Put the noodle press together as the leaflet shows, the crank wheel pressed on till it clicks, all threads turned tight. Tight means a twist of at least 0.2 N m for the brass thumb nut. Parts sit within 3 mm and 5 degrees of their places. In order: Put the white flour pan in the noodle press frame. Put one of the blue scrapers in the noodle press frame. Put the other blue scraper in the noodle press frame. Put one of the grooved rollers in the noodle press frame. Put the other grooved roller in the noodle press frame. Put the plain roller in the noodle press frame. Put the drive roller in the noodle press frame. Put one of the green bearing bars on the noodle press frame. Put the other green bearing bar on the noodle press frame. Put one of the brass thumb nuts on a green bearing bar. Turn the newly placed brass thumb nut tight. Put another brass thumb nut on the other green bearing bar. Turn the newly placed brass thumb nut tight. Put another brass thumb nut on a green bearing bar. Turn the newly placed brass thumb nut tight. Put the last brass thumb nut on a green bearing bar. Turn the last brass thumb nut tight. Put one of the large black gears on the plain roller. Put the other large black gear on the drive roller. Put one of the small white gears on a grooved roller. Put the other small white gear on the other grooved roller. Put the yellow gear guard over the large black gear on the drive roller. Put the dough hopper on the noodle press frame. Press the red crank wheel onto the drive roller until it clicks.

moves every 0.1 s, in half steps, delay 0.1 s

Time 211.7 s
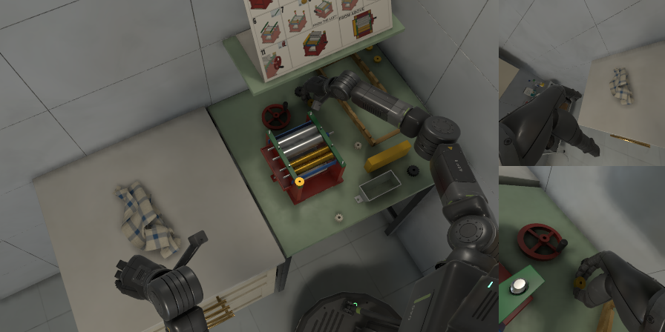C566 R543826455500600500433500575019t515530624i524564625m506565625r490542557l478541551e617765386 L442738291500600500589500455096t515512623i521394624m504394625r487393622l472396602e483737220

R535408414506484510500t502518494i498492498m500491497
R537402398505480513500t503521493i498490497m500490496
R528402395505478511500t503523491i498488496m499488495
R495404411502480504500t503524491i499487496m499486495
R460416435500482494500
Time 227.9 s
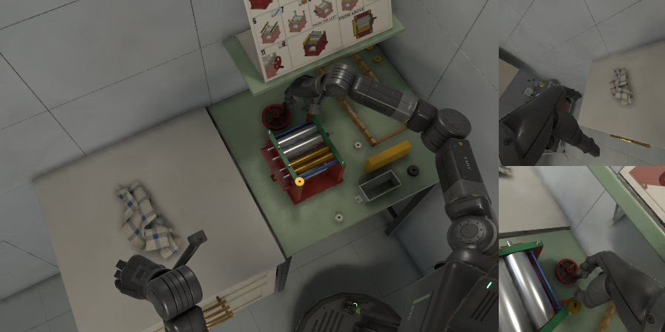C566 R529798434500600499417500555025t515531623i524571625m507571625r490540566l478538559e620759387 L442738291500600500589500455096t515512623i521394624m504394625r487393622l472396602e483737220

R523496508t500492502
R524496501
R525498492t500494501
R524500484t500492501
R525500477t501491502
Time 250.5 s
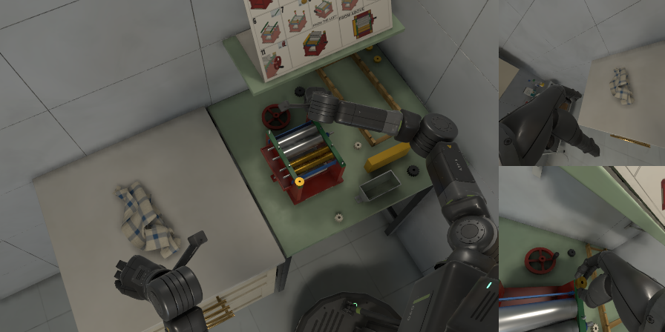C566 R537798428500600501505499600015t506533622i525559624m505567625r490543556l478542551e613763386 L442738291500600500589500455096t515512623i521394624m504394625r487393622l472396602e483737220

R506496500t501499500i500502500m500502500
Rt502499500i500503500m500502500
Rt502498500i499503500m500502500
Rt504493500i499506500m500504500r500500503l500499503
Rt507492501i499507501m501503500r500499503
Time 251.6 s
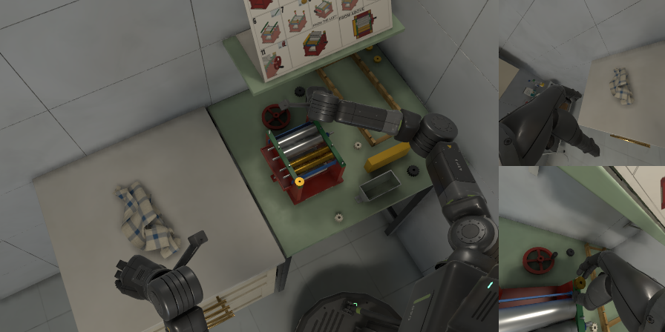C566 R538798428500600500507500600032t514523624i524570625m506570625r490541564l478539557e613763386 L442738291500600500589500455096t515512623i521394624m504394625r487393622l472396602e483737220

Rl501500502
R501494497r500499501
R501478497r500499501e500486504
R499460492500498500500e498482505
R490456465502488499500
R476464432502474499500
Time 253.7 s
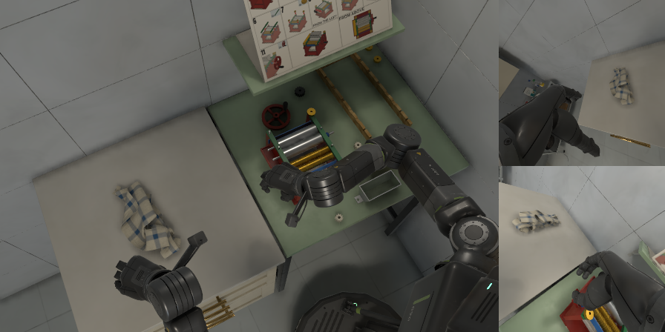C566 R509781355493600506420491560031t514523624i524570625m506570625r490540566l479539559e590767381 L442738290500600500589500455096t515512623i521394624m504394625r487393622l472396602e483737220

hold
hold
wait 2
R502500499
hold
hold
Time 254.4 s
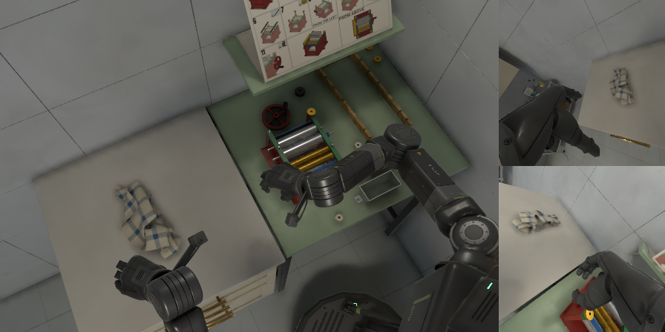C566 R509782356493600506420491560031t514523624i524570625m506570625r490540566l479539559e591767381 L442738290500600500589500455096t515512623i521394624m504394625r487393622l472396602e483737220

hold
B500499499
B505493491
B513482477
B522468461
B528458450
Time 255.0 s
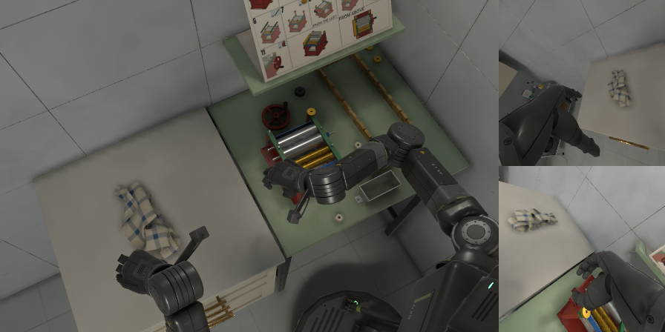C566 R512781362493600507423490563031t514523624i524570625m506570625r490540566l479539559e597767389 L443737300500600501587500451096t515512623i521394624m504394625r487393622l472396602e480737235

B532453444
B531453444
B528458450
B521469462
B512482478
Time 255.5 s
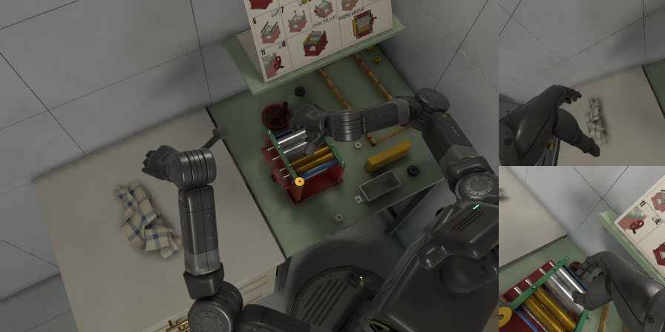C566 R530783404495600507435491576031t514523624i524570625m506570625r490540566l479539559e616767410 L451738356500600499577499437096t515512623i521394624m504394625r487393622l472396602e476737276

hold
hold
hold
hold
R503502512497500499500
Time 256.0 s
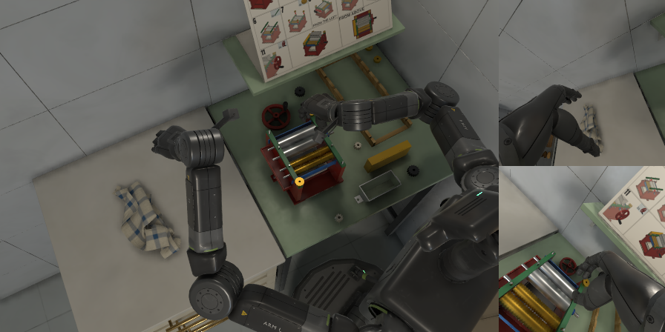C566 R535781408495600508438490578031t514523624i524570625m506570625r490540566l479539559e620767414 L454737362500600500575500434096t515512623i521394624m504394625r487393622l472396602e476737284

hold
hold
hold
R501496493
hold
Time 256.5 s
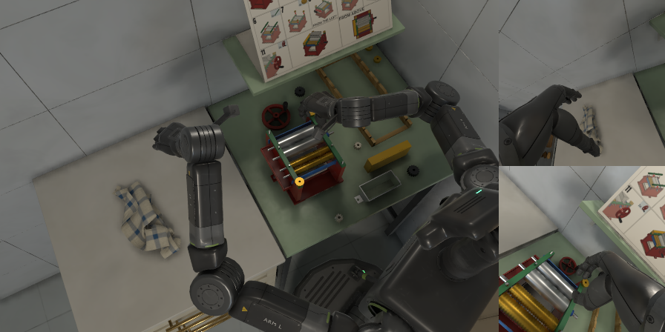C566 R536782411495600507438492578031t514523624i524570625m506570625r490540566l479539559e621767414 L454738365500600500575500434096t515512623i521394624m504394625r487393622l472396602e476737286

hold
R514510522500504500500t501499500i500501500m500501500
R530524550502508499500
R546540583504514498500
R551548602507518495500
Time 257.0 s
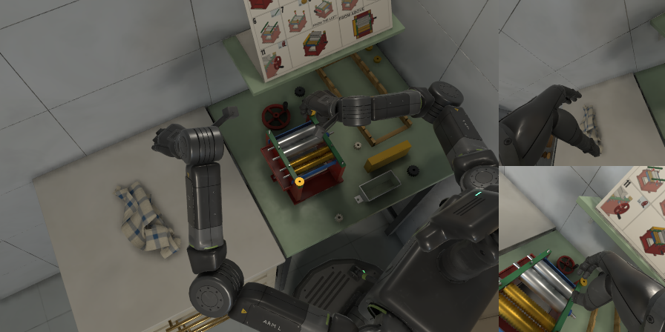C566 R538784415496600507440492580033t515523624i524570625m506571625r490540566l479539559e625767414 L454738364500600500575500434096t515512623i521394624m504394625r487393622l472396602e476737285

R549550616511522489500
R543548623515524483500
R538546623518526482500e504496500
R541546624525526481500e498498501
R546546620530522483500e502502499
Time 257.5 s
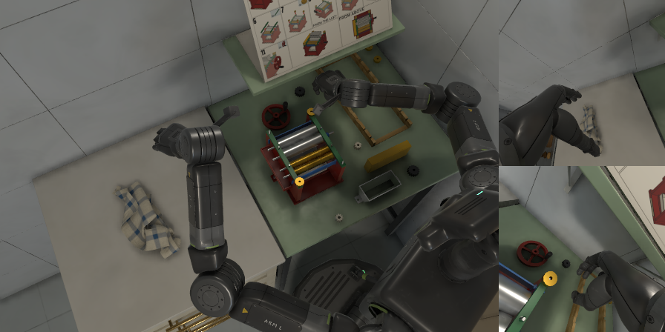C566 R550796444508598516454489588033t515523624i524571625m506571625r490540566l479539559e635767414 L454738364500600500575500434096t515512623i521394624m504394625r487393622l472396602e476737285

R550546620532520484500e501508497
R557544615532518484500e500510496
R560544613531518485500e498510496
R568544610522516486500
R574542610512512488500
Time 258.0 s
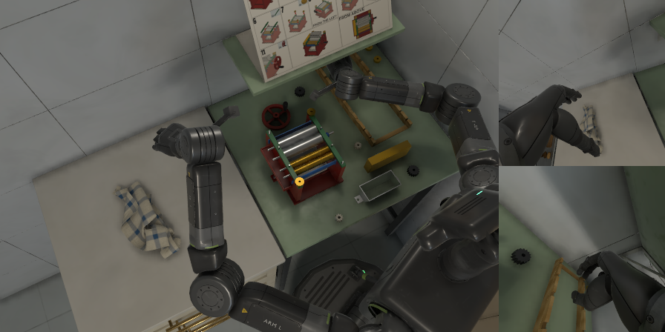C566 R563808474526590536468473591033t515523624i524571625m506571625r490540566l479539559e636768413 L454738364500600500575500434096t515512623i521394624m504394625r487393622l472396602e476737285

R583538606502510490500
R586534603496506491500
R584530593491502495500
R580528583487496499500
R575526575483486507500e504484505
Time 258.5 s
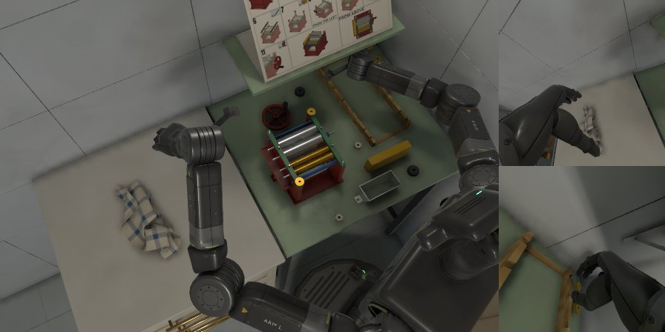C566 R584818501536586535472474592033t515523624i524571625m506571625r490540566l479539559e636769413 L454738365500600500575500434096t515512623i521394624m504394625r487393622l472396602e476737285

R567524567483478516500e506482504
R550516546485474521500
R531508526490474522500
R511500511495482515500
R503496501499492507500
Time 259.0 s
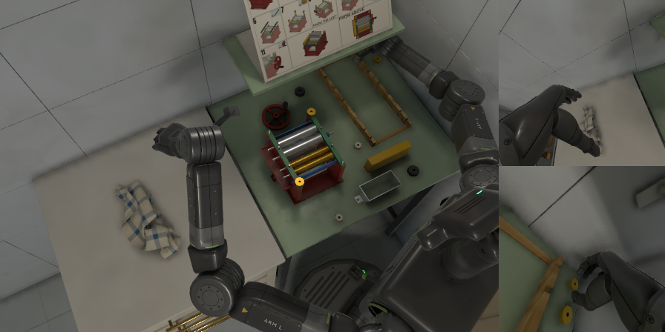C566 R598824515520594528458483589033t515523624i524571625m506571625r490540566l479539559e638765414 L454738365500600500575500434096t515512623i521394624m504394625r487393622l472396602e476737285

R497496497
hold
hold
hold
hold
hold
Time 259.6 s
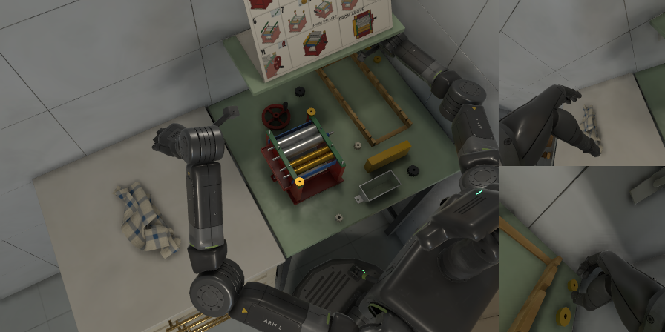C566 R598824516518595527456482588033t515523624i524571625m506571625r490540566l479539559e638765414 L454738364500600500575500434096t515512623i521394624m504394625r487393622l472396602e476737285

hold
R500494494
hold
hold
hold
R502508499
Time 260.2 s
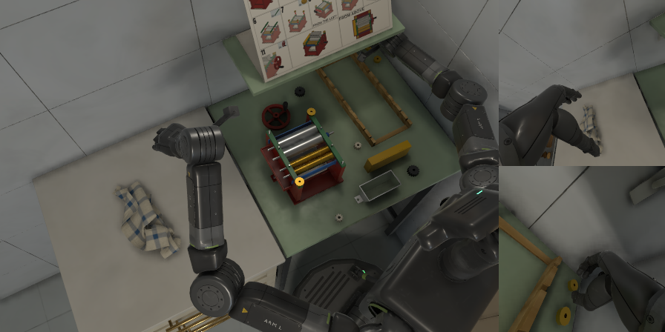C566 R598824515517595527456482588033t515523624i524571625m506571625r490540566l479539559e639765414 L454738364500600500575500434096t515512623i521394624m504394625r487393622l472396602e476737285

R503518503
R503524503
R503522503500500500500
R504512500
hold
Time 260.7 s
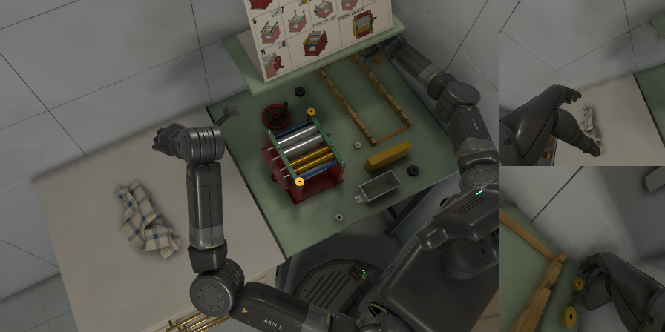C566 R599830517518595527456483588033t515523624i524571625m506571625r490540566l479539559e635767414 L454738364500600500575500434096t515512623i521394624m504394625r487393622l472396602e476737285

hold
R501498497
Rt500504500i500495500m500496500
hold
Ri500495500m500496500
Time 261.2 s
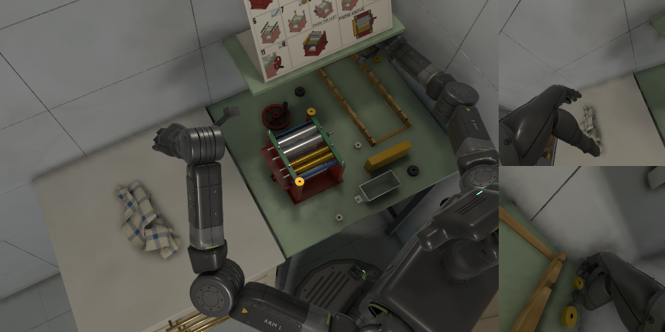C566 R599830517518595527456483588029t515524624i524568625m506569625r490540566l479539559e634767414 L454738364500600500575500434096t515512623i521394624m504394625r487393622l472396602e476737285

Rt500503500i500496500m500496500
Rm500496500
Rt500503500
Rt500499500m501500500
R500496496t502517495i499491497m500493497r500500499l500500499
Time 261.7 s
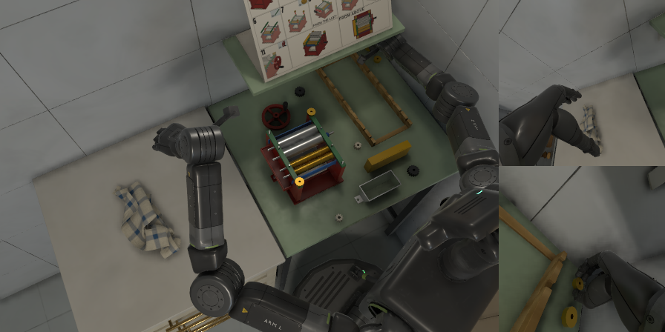C566 R599830517518595527456483588022t515527624i524564625m506564625r490540566l479539559e634767414 L454738364500600500575500434096t515512623i521394624m504394625r487393622l472396602e476737285

Rt504532487i497484494m499485493r500500497l500500497
Rt504536484i497482493m499483492
R501490497t503525490i498486495m499488495r500500497l501500497
R498484496t503519494i498488496m500491496r500500497l501501498
R499480498t503515496i498490497m500492497r500500497l501501498
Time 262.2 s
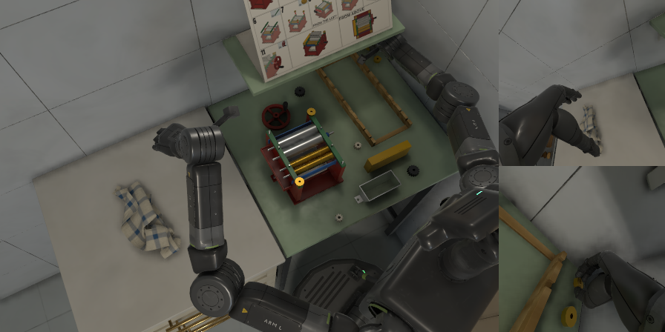C566 R599829517518595527456483588015t514532623i524562625m506563625r490540562l479539556e634767414 L454738364500600500575500434096t515512623i521394624m504394625r487393622l472396602e476737285

Rt503511497i498492497m500494497r500500497l500500498
R501490497t503509498i499494498m500495498r500500497l500500498
Rt503506499i499495499m500497499l500500498
R500494496r500501498l500501498
Rt502506498m500498499
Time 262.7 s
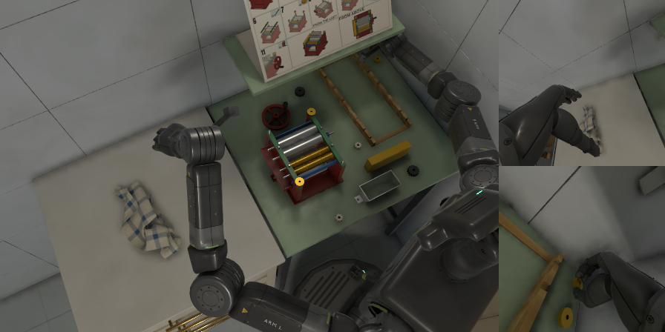C566 R599827517518595527456483588018t515530624i524563625m506562625r490540558l479540553e635766414 L454738364500600500575500434096t515512623i521394624m504394625r487393622l472396602e476737285

Rt501505498i499496498m500499499l500501499
Rt500504499i499496499r499501499l500501499
Rt501506499
Rt501511497i499493498m500497499r499502500
Rt502514496i498492497m500496498r500502500
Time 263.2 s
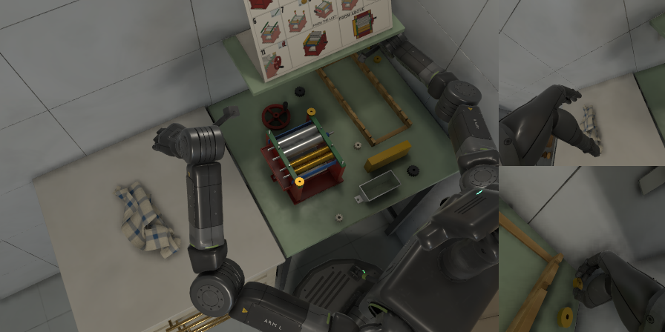C566 R599827517518595527456483588018t515530624i524563625m506562624r490541557l478542551e635766414 L454738364500600500575500434096t515512623i521394624m504394625r487393622l472396602e476737285

R498498496t501512497
R500506496t501512497i499491498m500494499r500501499
R500510496t501509498i499494499m500496499
R500508496t501503499i500498499m500499499
Rt501500500i500501500m500501500r500499500
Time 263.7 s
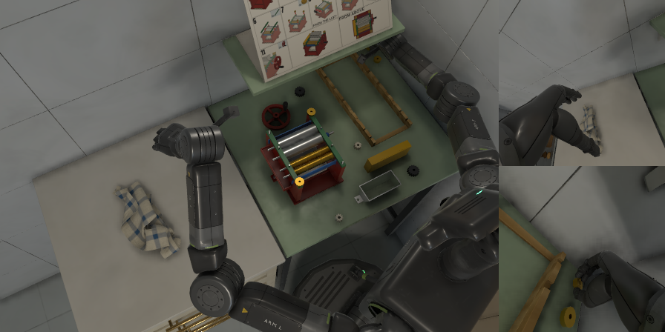C566 R599829517518595527456483588017t515530624i524562626m506562625r490543556l478542551e634767414 L454738364500600500575500434096t515512623i521394624m504394625r487393622l472396602e476737285

R500498496t501499500i500502500m500502500
Rt500498500i499502500m500503500
Rt500497500i499502500m500503500
Rt500494500i500506500m500507500r500500502l500499501
Rt500489501i500512500m500512501r500500504
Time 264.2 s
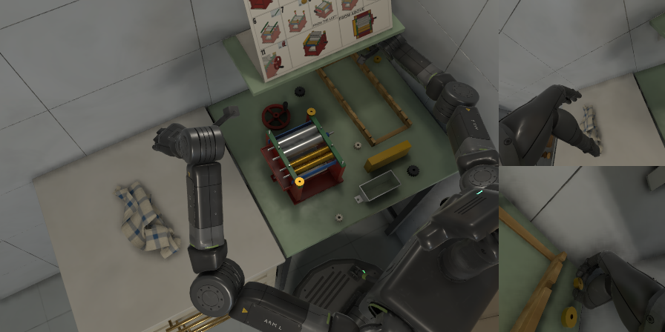C566 R599830517518595527456483588024t515527624i523566625m506565624r490542556l478542551e634767414 L454738364500600500575500434096t515512623i521394624m504394625r487393622l472396602e476737285

Rm500511501r500499503l501498505
Ri500507500r500498506l501499504
Rt501495500m500505500
Rt501495500m500505500r500499505l500499504
Rt501495500r500500502l500499504
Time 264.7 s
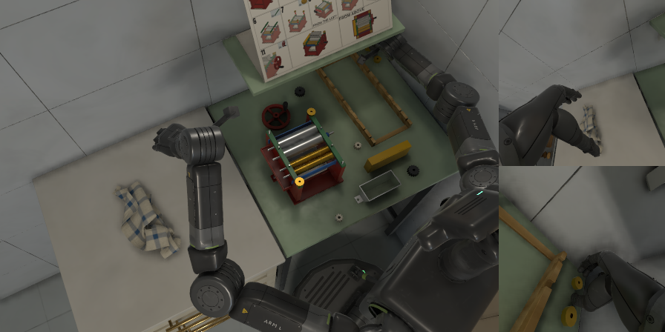C566 R599829517518595527456483588043t514518624i524578626m506575625r490540564l479540556e634767414 L454738364500600500575500434096t515512623i521394624m504394625r487393622l472396602e476737285

Rt501495500m500505500r500500502l500499502
Rt501495500m500506500l500500501
hold
R497496497m500506500
Rm499507500
Rt502496500
hold
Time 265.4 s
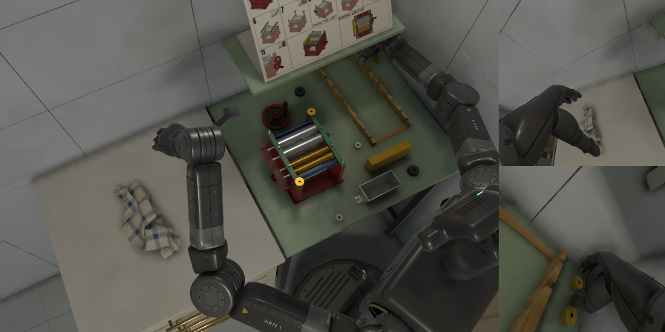C566 R599829516518595527457483588046t514516624i524578626m506577625r490540566l478539559e634767414 L454738364500600500575500434096t515512623i521394624m504394625r487393622l472396602e476737285

Rt502496501
Rm500507500
Rt503497501
hold
R497492497
R493482494m501507500
R492472492t500504500i500495500m501497500
R492466490
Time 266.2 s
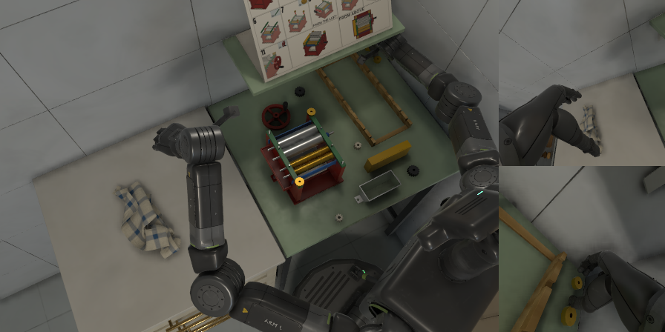C566 R599828516518595527457483588050t517513625i524578626m506579625r490540566l478539559e635767414 L454738365500600500575500434096t515512623i521394624m504394625r487393622l472396602e476737285

R494472490i500495500m500495500
Rt499505500i500497500m500495500
Rt500501500i500499500m500499500
Rt501512498i499494499m499495499r500500499l501500499
Rt500502500i500499500m500498500r500501500l501500500
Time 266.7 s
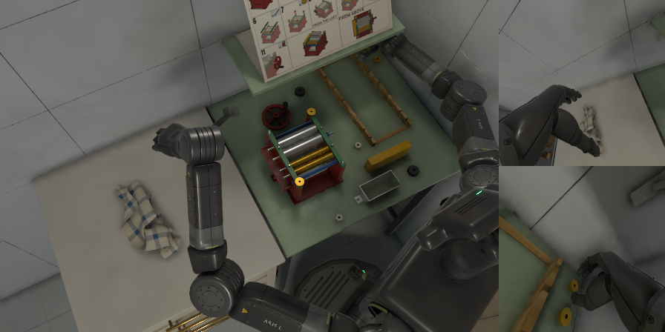C566 R598824515518595527456483588037t515520625i524571626m507573625r490540566l478539559e639766414 L454738364500600500575500434096t515512623i521394624m504394625r487393622l472396602e476737285

Rt500509498i500495499m500495499r500500499
Rt499497500i501502500m500500501r500500501l500500501
hold
Rt500496501
Rm500501500
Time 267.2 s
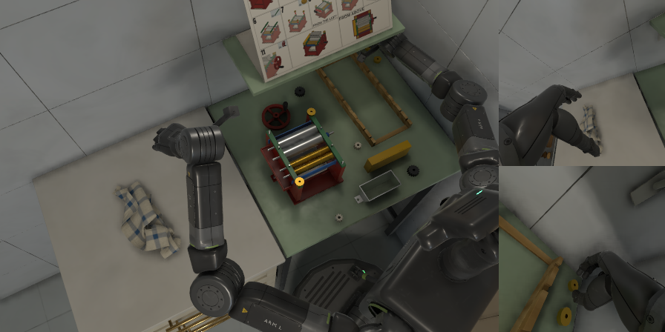C566 R598824515518595527456483588031t515524624i524570625m506570626r490540567l479539560e639766414 L454738364500600500575500434096t515512623i521394624m504394625r487393622l472396602e476737285

Rr500500499
hold
R502506499
R503516503
R504524505
R504520505
R504512500
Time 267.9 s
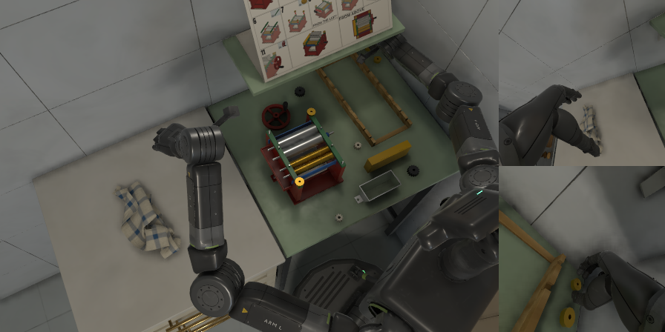C566 R598829516518595527456483588033t515523624i524570625m506571626r490540566l479539560e635767414 L454738364500600500575500434096t515512623i521394624m504394625r487393622l472396602e476737285

hold
hold
hold
Rt500503500i500498500m500497500
Rt500505500i500496500m500494500
hold
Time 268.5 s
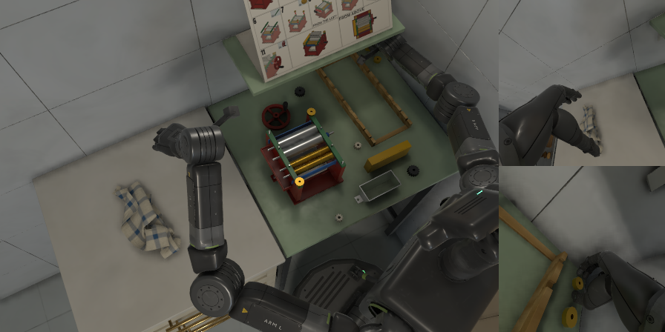C566 R599830517518595527456483588030t515525624i524569625m506569626r490540566l479539560e635768414 L454738364500600500575500434096t515512623i521394624m504394625r487393622l472396602e476737285

Rt500504500i500496500m500495500
Rt500501500i500499500m500499499
Rt501517495i499493498m500491496r500500499l500500499
Rt503533486i498485495m499484492r500500497l501500497
Rt505538481i497481493m499481491
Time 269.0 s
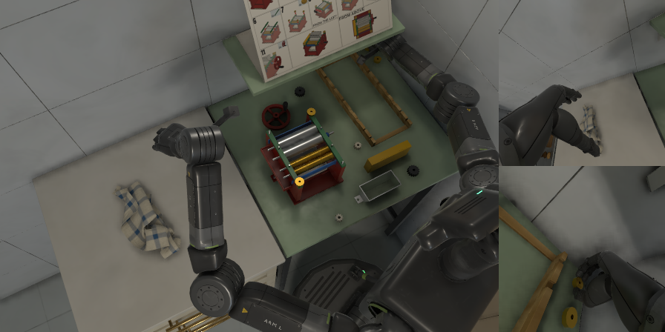C566 R599829517518595527456483588017t515532623i524564625m506563625r490540565l479539558e635768414 L454738364500600500575500434096t515512623i521394624m504394625r487393622l472396602e476737285

Rt504533485i497483494m499482492r500500497l501501497
R498488496t504529487r500500497l501500497
R498480496t504522492i498486496m500484493r500500497l500500498
R501480497t503515495i499491497m500489495r500500497l500500498
Rt502508498i499495499m500493497r500500497l500500498
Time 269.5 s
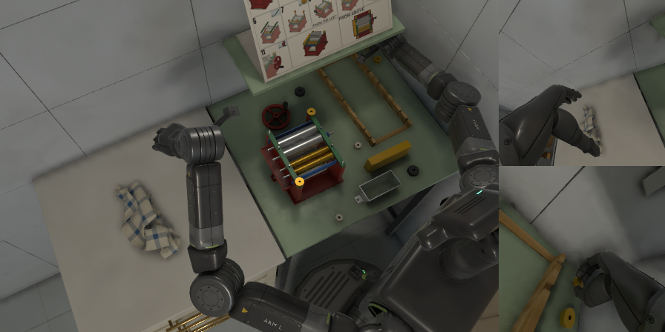C566 R599828517518595527456483588016t514533623i524564625m506563626r490540560l479539555e635767414 L454738364500600500575500434096t515512623i521394624m504394625r487393622l472396602e476737285

Rt502505499i499497499m500495498l500501498
R498496496t502504499i499498499m500496498r500501498l500501498
Rt501503499i499497499
Rt501505499r499501499l500501499
Rt501509498i499495499m500495498r499501499
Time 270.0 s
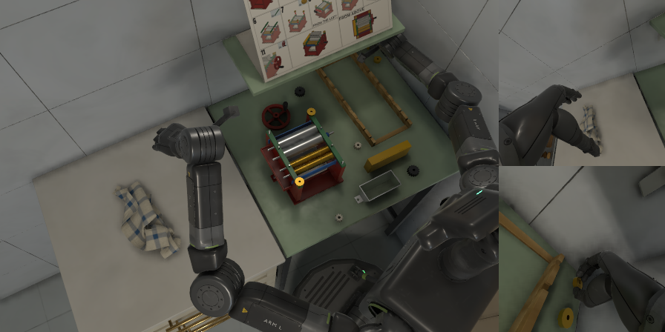C566 R599827517518595527456483588018t516530624i523564625m506562625r491541557l479540552e636767414 L454738364500600500575500434096t515512623i521394624m504394625r487393622l472396602e476737285

Rt501512497i499494499l500501499
Rm500494498r500502499
hold
Rt500510497
R500502496t500508498m500495498
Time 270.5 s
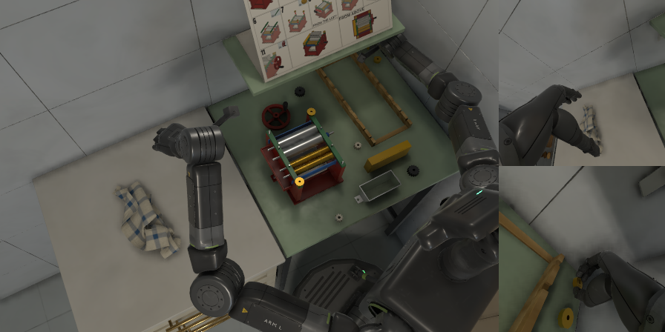C566 R599827517518595527456483588017t515531624i523564625m506563625r490543556l478542551e636767414 L454738364500600500575500434096t515512623i521394624m504394625r487393622l472396602e476737285

R500508496t500507498i500496499
R500510496t500504499i500498499m500498499
Rt501500500i499500500m499500500
Rt500499500i499501500m500501500
Rt501499500i500502500m500502500
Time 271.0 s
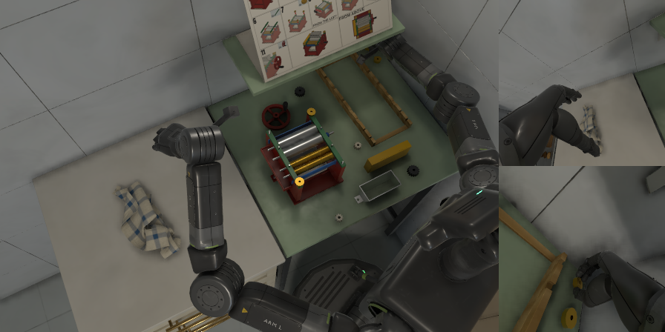C566 R598829517517595527456483588019t515530624i523565625m506563625r490543556l478542551e635767414 L454738364500600500575500434096t515512623i521394624m504394625r487393622l472396602e476737285

Rt500498500i500502500m500503500
R501498497t500497500i500503500m500504500
Rt500491500i500508500m500510500r500499504l500499503
Rt500488500i500511500m500512500
Rr500497504l501498506
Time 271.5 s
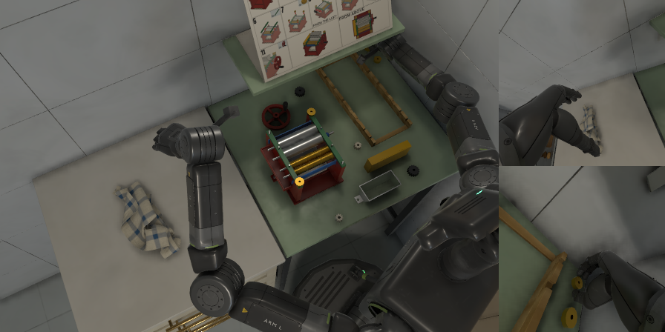C566 R599829517518595527456483588033t515524624i523572625m506571625r490542558l478541552e634768414 L454738364500600500575500434096t515512623i521394624m504394625r487393622l472396602e476737285

Rr500499505l500499504
Rt500497500m500504500r500499505l500500503
Rt500498500m500504500r500500504l500500502
R497496497m500504500
R496496495t500498501m500505500l501500501
